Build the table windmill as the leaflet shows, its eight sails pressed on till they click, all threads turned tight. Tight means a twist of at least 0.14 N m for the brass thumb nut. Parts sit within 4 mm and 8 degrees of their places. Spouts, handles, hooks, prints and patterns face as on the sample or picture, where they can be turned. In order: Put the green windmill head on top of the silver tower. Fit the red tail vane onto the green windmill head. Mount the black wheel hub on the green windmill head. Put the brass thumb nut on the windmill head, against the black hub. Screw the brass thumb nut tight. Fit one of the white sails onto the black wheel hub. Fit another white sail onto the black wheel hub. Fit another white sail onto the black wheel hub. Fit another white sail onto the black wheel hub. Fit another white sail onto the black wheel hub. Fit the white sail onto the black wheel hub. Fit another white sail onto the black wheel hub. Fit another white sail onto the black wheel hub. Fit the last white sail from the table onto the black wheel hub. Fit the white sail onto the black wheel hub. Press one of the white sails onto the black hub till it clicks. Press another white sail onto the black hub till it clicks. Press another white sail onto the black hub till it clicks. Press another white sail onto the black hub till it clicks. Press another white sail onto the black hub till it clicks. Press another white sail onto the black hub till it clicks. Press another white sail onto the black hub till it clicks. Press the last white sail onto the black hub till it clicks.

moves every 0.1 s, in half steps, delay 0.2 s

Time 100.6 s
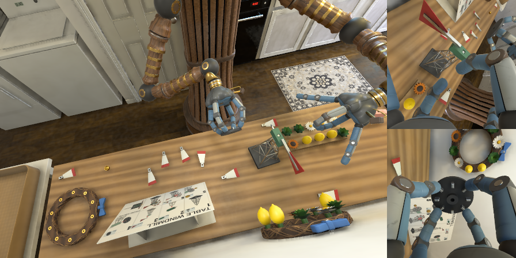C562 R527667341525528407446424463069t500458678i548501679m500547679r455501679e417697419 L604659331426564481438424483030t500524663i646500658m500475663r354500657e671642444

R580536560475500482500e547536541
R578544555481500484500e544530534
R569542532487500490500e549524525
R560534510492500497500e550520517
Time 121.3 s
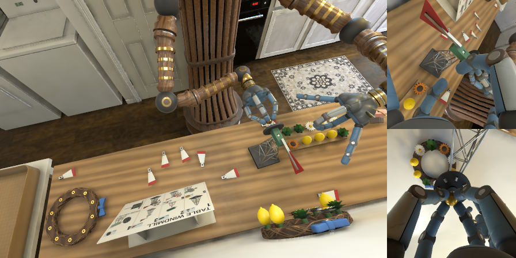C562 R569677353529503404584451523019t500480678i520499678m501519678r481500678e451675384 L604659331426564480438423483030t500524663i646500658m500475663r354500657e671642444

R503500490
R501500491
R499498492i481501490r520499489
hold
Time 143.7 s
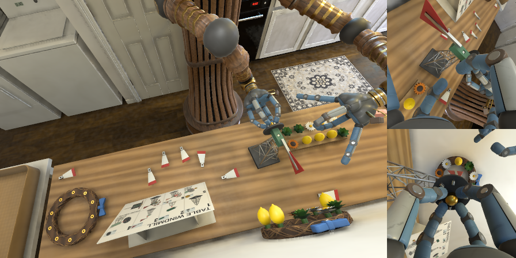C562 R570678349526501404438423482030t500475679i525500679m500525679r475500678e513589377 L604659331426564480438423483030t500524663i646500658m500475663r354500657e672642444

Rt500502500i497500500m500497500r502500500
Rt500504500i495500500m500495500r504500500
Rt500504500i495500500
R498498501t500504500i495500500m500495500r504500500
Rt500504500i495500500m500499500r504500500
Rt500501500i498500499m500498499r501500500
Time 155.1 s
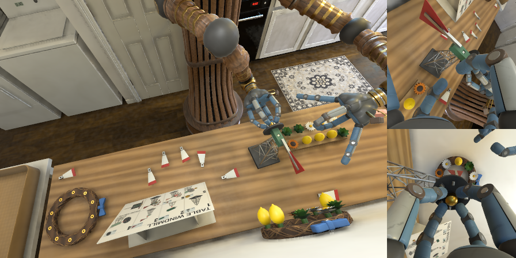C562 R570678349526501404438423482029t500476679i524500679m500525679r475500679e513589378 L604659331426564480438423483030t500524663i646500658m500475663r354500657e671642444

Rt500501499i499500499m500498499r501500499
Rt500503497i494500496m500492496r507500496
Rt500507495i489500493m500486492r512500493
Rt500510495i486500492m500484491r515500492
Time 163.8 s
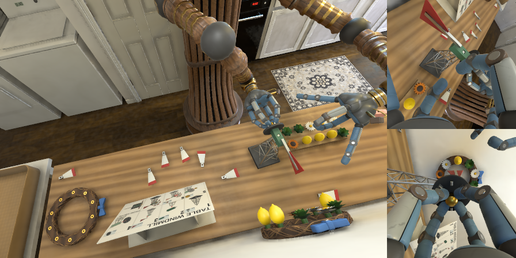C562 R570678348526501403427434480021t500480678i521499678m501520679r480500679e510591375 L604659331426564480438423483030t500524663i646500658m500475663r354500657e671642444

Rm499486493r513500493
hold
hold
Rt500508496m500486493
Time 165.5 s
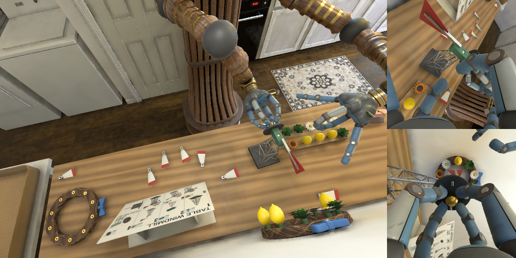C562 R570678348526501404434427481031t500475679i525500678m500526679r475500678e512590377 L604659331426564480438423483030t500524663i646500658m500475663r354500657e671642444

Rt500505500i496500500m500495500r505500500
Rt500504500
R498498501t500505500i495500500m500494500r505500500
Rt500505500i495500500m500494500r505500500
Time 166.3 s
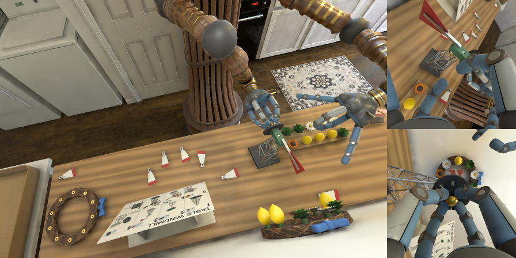C562 R570678349526501404434427481022t500480680i521500680m500522680r479500680e512590377 L604659331426564480438423483030t500524663i646500658m500475663r354500657e671642444

Ri486500492r515500491
R498498501m500485492r514501492
hold
R498498501r513501493
R498498501503500490500
R498498501508500471500e471524482
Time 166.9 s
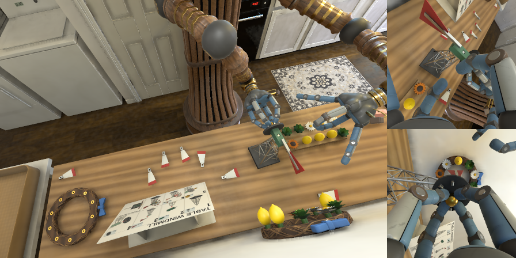C562 R570678348526501404434427481019t500480678i520500678m500520678r481500678e511590377 L604659331426564480438423483030t500524663i646500658m500475663r354500657e671642444

R497500499512500456500
R496500500512500450500
R496498502510500461500
R498498501505500481500
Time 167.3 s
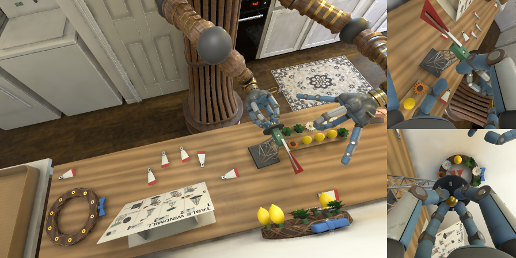C562 R571678348526502403421442478019t500481678i520499678m501520678r481500678e506594373 L604659331426564480438423483030t500524663i646500658m500475663r354500657e672642444

hold
Ri487502493m498486492r513499493
hold
hold
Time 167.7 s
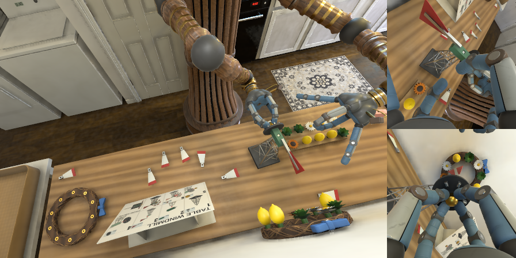C562 R570678348526502403412459476019t500481678i520499678m501520678r481500678e503597371 L604659331426564480438423483030t500524663i646500658m500475663r354500657e672642444

Rt500504498i493501497m499493497r507500497
R497498503t500501500i500499500m501500500r500501500
Rt500499500i501500500m500501500r499500500
R497498503499500503500t500498500i501500500m500501500r499500500
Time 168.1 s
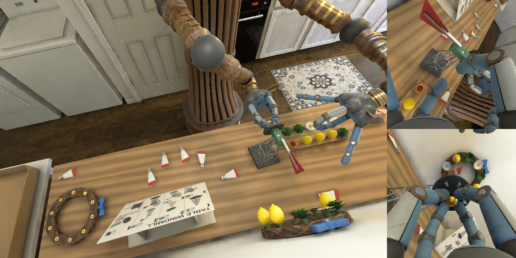C562 R570678348526502404412458475020t500480678i521500678m501520679r480500678e503597371 L604659331426564480438423483030t500524663i646500658m500475663r354500657e671642444

R497498503495500519500t500498499i502500499m500502499r498500499
R497498503489500537500t500497499i503500499m500502499r498500499
R499498503486500546500i503500500m500503500r497500500
R498498501488500544500t500498500r497500500
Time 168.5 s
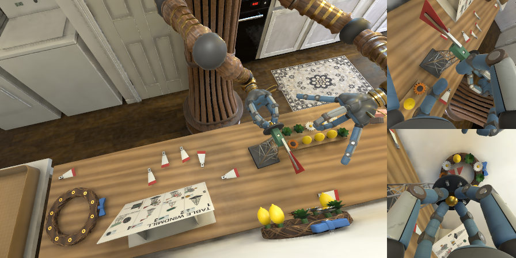C562 R570678348526502404417449477025t500478678i523500678m501523678r478500678e504596372 L604659331426564480438423482030t500524663i646500658m500475663r354500657e672642444

R496498502493500526500t500498501m500502501
Rr498500500
Rr498500501
Ri501500501m499501500
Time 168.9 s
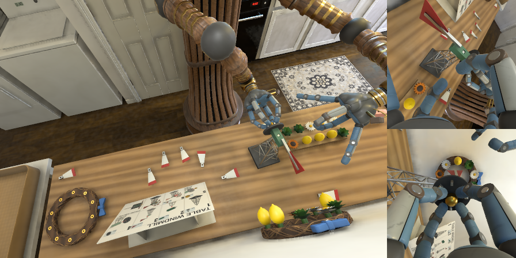C562 R570678348527501404433428481030t500475678i525500678m501525679r475500678e511591376 L604659331426564480438423483030t500524663i646500658m500475663r354500657e672642444

Rt500502501i498500501m499497500r501500501
Rt500504500i496500500m499495500r505500500
R498498501t500505500i494500500m500495500
Rt500506500i494500500m500494500r506500500
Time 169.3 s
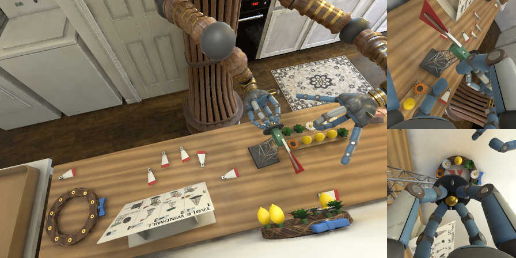C562 R570678348526501404433428481029t500475679i525500679m500524679r474500679e510591376 L604659331426564480438423483030t500524663i646500658m500475663r354500657e671642444

Rt500505500i495500500m500499500r505500500
Rt500501499i498500499m500498499r501500499
Rt500504497i493500496m500492496r506500496
Rt500508495i487500493m500486493r512500493
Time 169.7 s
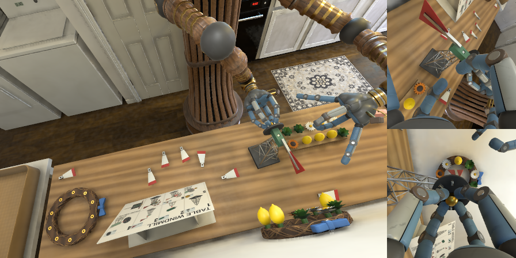C562 R570678348526501404433428481022t500480680i521500680m500522680r479500680e510590376 L604659331426564480438423483030t500524663i646500658m500475663r354500657e671642444

Rt500511494i484500491m500483491r515500492
R498500501
hold
R498498501
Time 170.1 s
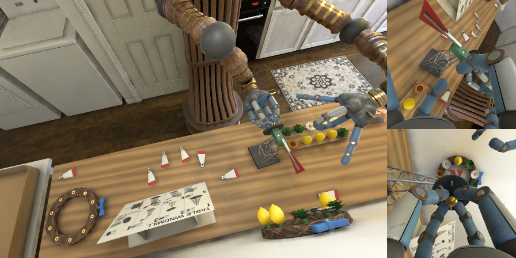C562 R570678348526501404433428481020t500480678i520500679m500520679r480500678e510590376 L604659331426564480438423483030t500524663i646500658m500475663r354500657e671642444

R499498498
hold
hold
hold
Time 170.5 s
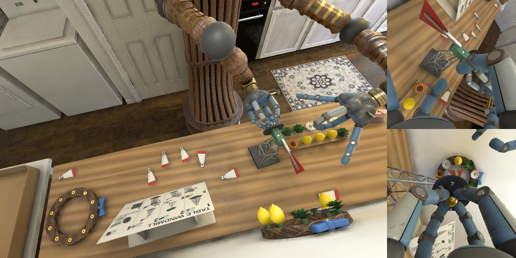C562 R570678348526501404433428481019t500481678i519500679m500520679r480500678e510590376 L604659331426564480438423483030t500524663i646500658m500475663r354500657e672642444

R498500501t500505497i493500496m500492496r507500496
Rt500499500i499500500m500499500r501500500
R497498503i501500500m500501500r499500500
Rt500498500i501500500m500501500r498500500
R497498503500500504500i502500499m500502499r498500499
R497498503499500507500t500497500i502500500m500503500r497500500
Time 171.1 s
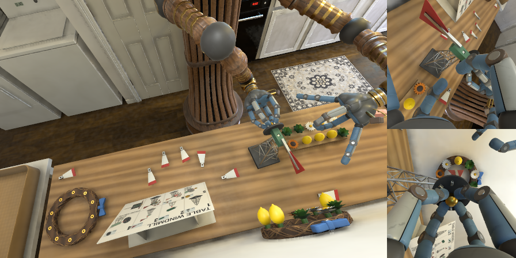C562 R570678348526501404433428481022t500479679i521500679m500521680r479500679e510591376 L604659331426564480438423483030t500524663i646500658m500475663r354500657e671642444

R499498503498500505500t500497500i504500500m500504500r496500500
R498498501r498500500
Rt500498500i503500500r499500500
Rr499500500
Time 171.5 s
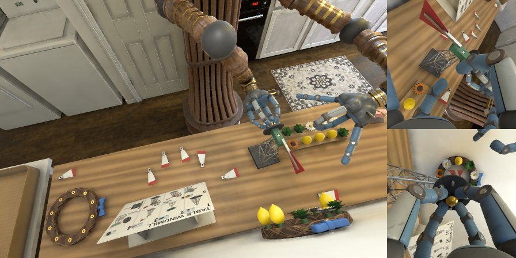C562 R570678348526501404436426481028t500476679i523500679m500524679r476500678e511590376 L604659331426564480438423483030t500524663i646500658m500475663r354500657e672642444

Rt500502501i497500500m500496500r502500501
Rt500504500i495500500m500494499r504500500
R498498501t500505500i495500500
Rt500506500i494500500m500494500r505500500
R497498499t500505500i494500500m501500500r505500500
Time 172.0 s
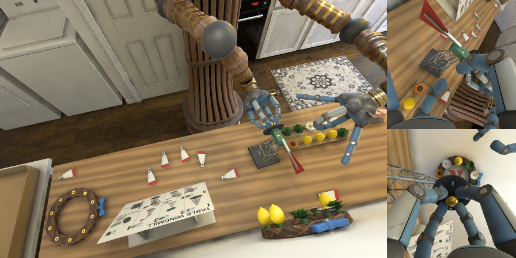C562 R570678348526501403436426482025t500477679i523500679m500522679r477500679e511590376 L604659331426564480438423483030t500524663i646500658m500475663r354500657e672642444

Rt500499499i499500499r502500500
R498500496500500496500t500504497i494500496m500493496r505500497
R498498496506500478500t500508495i488500493m500486493r511499493
R497498499510500461500t500511495i484500492m500483492r514499492
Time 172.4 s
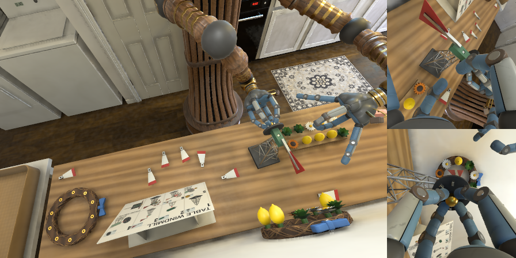C562 R570678348526501404435426481023t500479679i521500680m500522679r479501680e511590376 L604659331426564480438423483030t500524663i646500658m500475663r354500657e672642444

R497498499514500454500
R498500501512500454500
R498500501508500471500m499485492
R497498499502500488500
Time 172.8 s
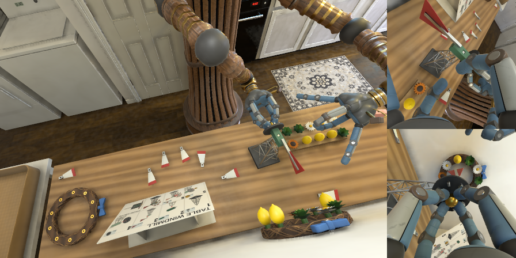C562 R571678348526502404418449477019t500481678i519500679m500520679r480500678e506594373 L604659331426564480438423483030t500524663i646500658m500475663r354500657e671642444

hold
hold
R496500502t500507496i489501494m500489494r510500494
R497500503t500502499i496500498m500496498r504500498
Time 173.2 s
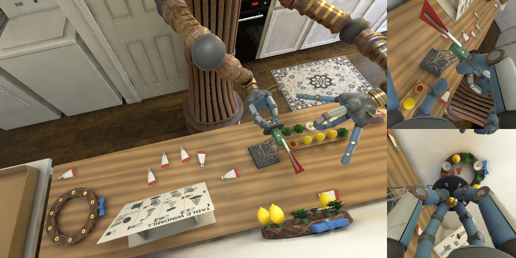C562 R571678348526501404413457476019t500481679i519500679m500520679r480500678e503596372 L604659331426564480438423483030t500524663i646500658m500475663r354500657e671642444

Rt500499500i501500500m500501500r499500500
R497498503500500504500t500499500i501500500m500501500r499500500
R497498503495500519500t500498500i502500500m500502500r498500500
R497498503490500534500t500498500i502500500m500502500r498500500
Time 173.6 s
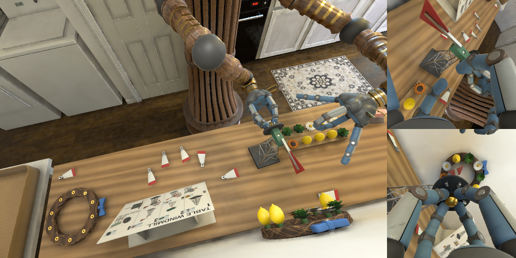C562 R571678348526501404413456476022t500479679i521500679m500522679r479500679e503597372 L604659331426564480438423483030t500524663i646500658m500475663r354500657e671642444

R499498503489500541500t500496500i505500500m500504500r496500500
R499498503489500541500t500496500
R496498502493500526500
Ri501500500
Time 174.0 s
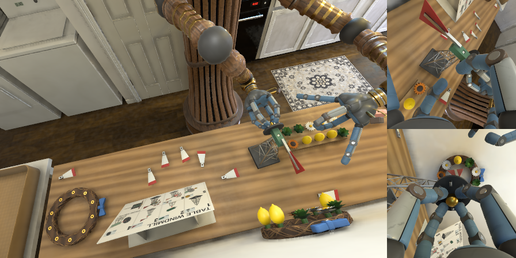C562 R571678348527501404428434479028t500476679i524500679m500524679r476500679e508593374 L604659331426564480438423483030t500524663i646500658m500475663r354500657e672642444

hold
hold
R498498501t500503500i497500500m500497500r502500500
Rt500505500i494500500m500494500r504500500
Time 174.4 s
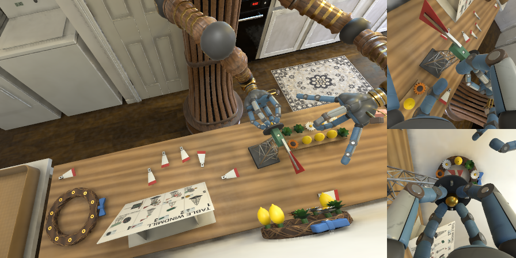C562 R570678348526501404433428481032t500474679i526500679m500526679r474500679e511590376 L604659331426564480438423483030t500524663i646500658m500475663r354500657e671642444

R500498500r505500500
R499498498t500505500i494500499m500494499r505500500
Rt500505500i494500499m500499499r505500500
R497498499500500496500t500502499i496500498m500495498r503500499
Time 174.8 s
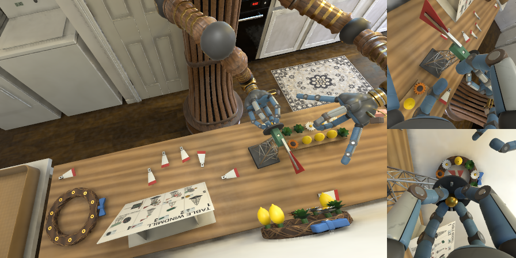C562 R571678348526501404433428481023t500479679i522500679m500522680r478500679e511590376 L604659331426564480438423483030t500524663i646500658m500475663r354500657e671642444

R497498499504500479500t500505497i491500495m500489495r508500495
R497498499510502461500t500508495i486500492m500483492r514499492
R497500499514500454500t500510494i485501491m500483491r515499491
R498500501512500454500i485502492r514499492
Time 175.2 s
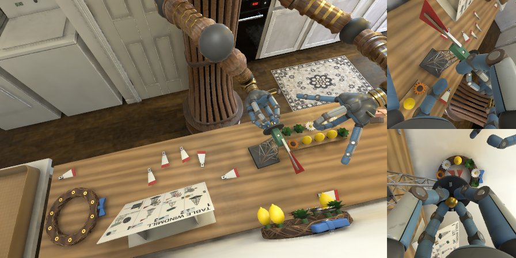C562 R571678348526501403426436479021t500480679i520499679m500521679r479500679e509591375 L604659331426564480438423483030t500524663i646500658m500475663r354500657e671642444

R496500502508500471500t500509495
R498498501m499485492r513499493
hold
hold
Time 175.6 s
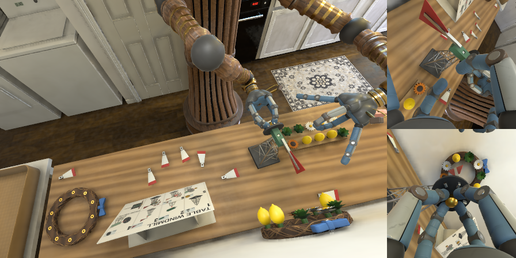C562 R571678347526502403412460476020t500480678i520499678m501520679r480500678e503597371 L604659331426564480438423483030t500524663i646500658m500475663r354500657e672642444

hold
hold
Rt500507497i489502495m499488494r510499495
R497500503t500502499i496501498m500496498r503500498
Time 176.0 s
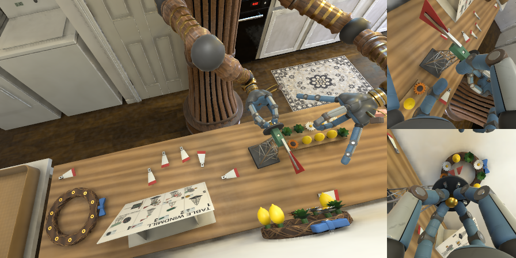C562 R571678347526502403412459476020t500481678i520499678m501520679r480500678e503597371 L604659331426564480438423483030t500524663i646500658m500475663r354500657e671642444

Rt500499500i501500500m500501500r499500500
R497498503499500503500m500501500r499500500
R495498504495500519500t500498500i502500500m500502500r498500500
R497498503490500539500t500498500i502500500m500502500r498500500
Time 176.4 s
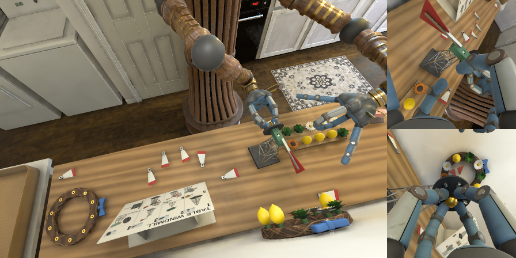C562 R571678348526502403412459476023t500479679i521499679m501522679r478501678e503597371 L604659331426564480438423483030t500524663i646500658m500475663r354500657e671642444

R499498503486500546500t500496499i503500499m500503499r497500499
R499496503488500544500t500498500r498500500
R496498502494500528500t500498500i503500500m500503500
R496498502497500510500
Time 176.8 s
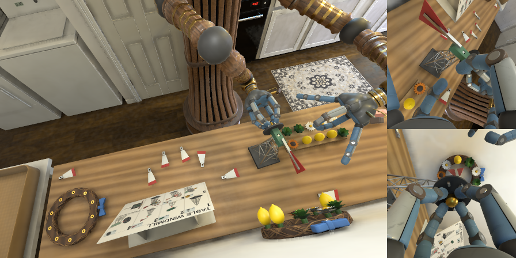C562 R571678348526501404427435480028t500476678i524499678m501524679r476501678e508593374 L604659331426564480438423483030t500524663i646500658m500475663r354500657e672642444

hold
hold
hold
Rt500503501i497501501m499496500r502499501
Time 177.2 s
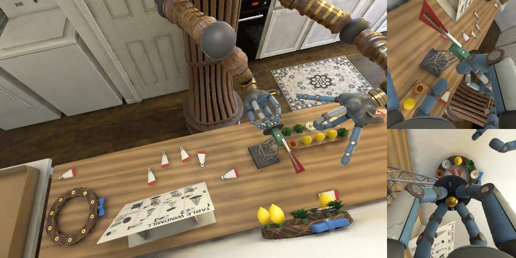C562 R570678348526501404433428481031t500475678i526499678m501526679r475501678e511590376 L604659331426564480438423483030t500524663i646500658m500475663r354500657e671642444

R498498501t500504501i496501501m499495500r504499501
Rt500505500i495501500m500494500r505500500
Rt500506500i494501500m500494500r506500500
R498498501t500506500i494500500m500494500r506500500
Rt500502499i497500498m500497498r503500498
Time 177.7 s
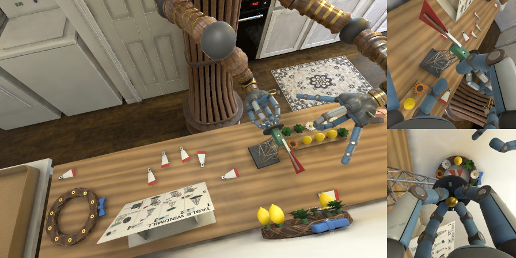C562 R570678348526501404433428481023t500479679i522500679m500522679r478500679e511590376 L604659331426564480438423483030t500524663i646500658m500475663r354500657e671642444

Rt500505496i492500495m500491495r508500495
Rt500509493i487500491m500485491r514500491
Rt500511493i485500491m500484491r516500491
Rt500510495i486500492r515500492
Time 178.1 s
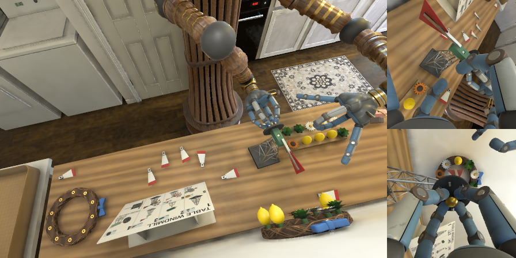C562 R571678348526501404433428481020t500480679i520500679m500521679r480500679e511590376 L604659331426564480438423483030t500524663i646500658m500475663r354500657e672642444

R498498501
hold
R498498501502500495500
R497500499506500478500
R497500499510500461500
R497498499513500452500
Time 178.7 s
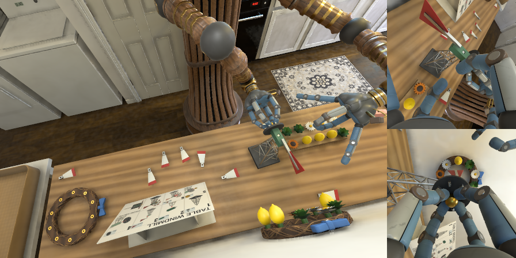C562 R571678348526501404430431480019t500481679i520499678m500520679r480500679e510590376 L604659331426564480438423483030t500524663i646500658m500475663r354500657e671642444

R497498499512500454500
R498500501507500474500
R498498501
R498498501499500498500
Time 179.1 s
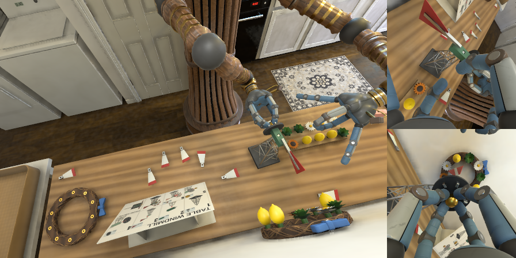C562 R571678347526502403413458476019t500481679i520499678m501520679r481500679e503596372 L604659331426564480438423483030t500524663i646500658m500475663r354500657e671642444

hold
Rt500507496i490501495m499490495r510500495
Rt500502499i497500499m500497499r503500499
R497498503t500499500i501500500m500501500r499500500
Rt500499500i501500500m500501500r499500500
R497498503500500504500t500498500i502500500m500502500r498500500
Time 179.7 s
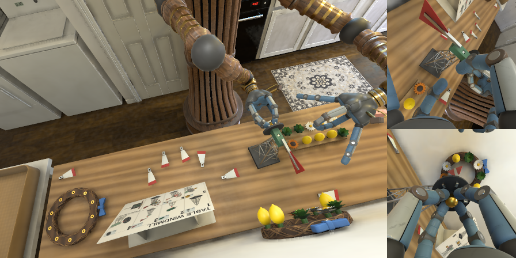C562 R571678348526501403412460476020t500480679i520499679m501521679r480500679e503597371 L604659331426564480438423483030t500524663i646500658m500475663r354500657e672642444

R497498503494500522500t500498499i502500499m500502499r498500499
R497498503488500539500t500495499i504500499m500504499r495500499
R499498503486500546500t500496500i504500500r496500500
R499498503489500543500i503501501
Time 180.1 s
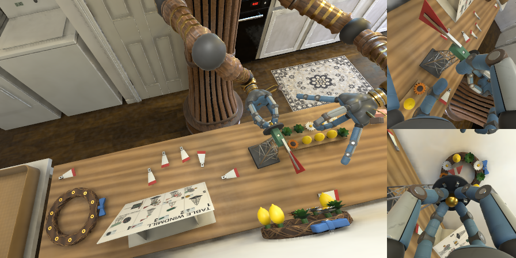C562 R570678348526501403415453476025t500478679i523499679m501523679r478500679e504595372 L604659331426564480438423482030t500524663i646500658m500475663r354500657e672642444

R498498501493500526500m499501501
hold
hold
hold
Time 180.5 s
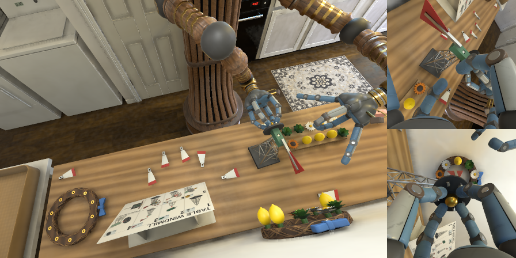C562 R571678348526501404433428481031t500474678i526500679m501526678r474500679e511590376 L604659331426564480438423483030t500524663i646500658m500475663r354500657e672642444

Rm500501500
Rt500502500i497500500m500497500r503500500
Rt500504500i495500500m500495500r505500500
R497500499t500504500i495500500
Rt500504500i494500500m500495500r505500500
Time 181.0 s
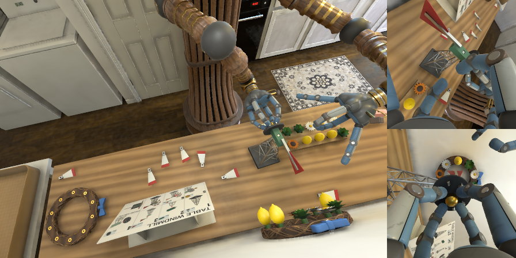C562 R571678348526501403433428481030t500475679i526500679m500525679r475500679e511590376 L604659331426564480438423483030t500524663i646500658m500475663r354500657e671642444

R497498499t500504500i499500500m500499500r505500500
Rt500499500r502500500
R499498498502500495500t500503498i493500496m500493496r505500497
R499498498506500478500t500507496i487500493m500487493r511500493
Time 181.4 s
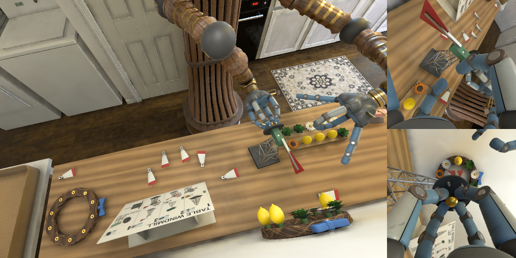C562 R571678348526501404433428481022t500479679i522500680m500522680r479500679e511590376 L604659331426564480438423483030t500524663i646500658m500475663r354500657e672642444

R497498499510500461500t500510495i483500492m500484492r514500492
R497498499513500452500i484501492
R496498502512500454500m500486493
R496500502507500474500
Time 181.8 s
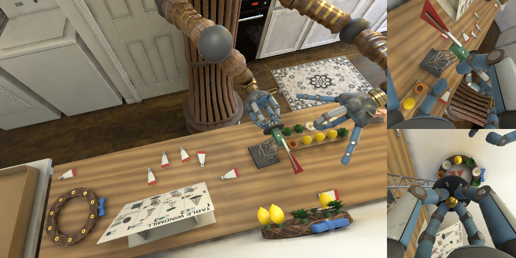C562 R571678347526501404423440478020t500480678i521500679m500520678r481500678e507593374 L604659331426564480438423483030t500524663i646500658m500475663r354500657e671642444

hold
R498498501499500498500
Rt500507496i487500494m500488494r511500494
Rt500506497i490500495m500490495r509500495
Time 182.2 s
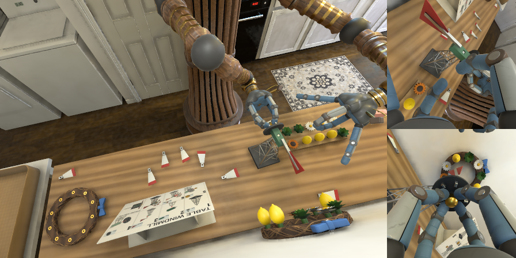C562 R571678347526501404412459475020t500480678i520500679m500520678r481500678e503597371 L604659331426564480438423483030t500524663i646500658m500475663r354500657e671642444

Rt500504498i493500497m500493497r507500497
R499500503t500501499i498500499m500498499r502500499
R497500503t500499500i501500500m500501500r499500500
R497498503t500499500i501500500
R497498503500500504500t500498500i502500500m500502500r498500500
